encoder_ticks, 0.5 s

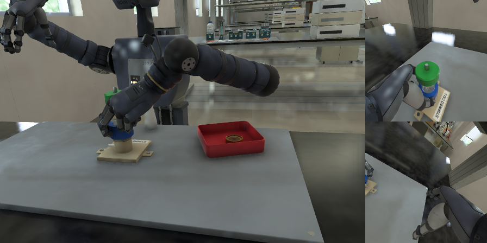R joints 126 27 -83 92 -91 96 -115, 518 -71 262, 0 0 -100, 100 0 0, 96, tips 15 -12 123, 21 106 124, 4 106 125, -13 107 122, -28 104 102. L joints 79 56 -61 89 109 -71 12, 562 206 75, -27 -45 -85, -87 50 1, 49, tips 15 -15 124, 24 -79 125, 6 -79 125, -10 -40 59, -21 -40 53. Torso joints 662. Camera 1058 588 301, -86 -38 -35, -39 92 -6
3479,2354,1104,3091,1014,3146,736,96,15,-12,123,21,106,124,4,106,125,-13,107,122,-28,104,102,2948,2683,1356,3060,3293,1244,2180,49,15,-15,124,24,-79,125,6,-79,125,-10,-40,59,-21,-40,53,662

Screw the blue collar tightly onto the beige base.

3482,2352,1105,3086,1016,3149,733,96,15,-12,123,21,106,124,4,106,125,-13,107,122,-28,104,102,3024,2417,1351,2627,3406,829,1651,35,15,-21,124,24,-75,125,6,-75,125,-10,-42,57,-21,-41,52,659
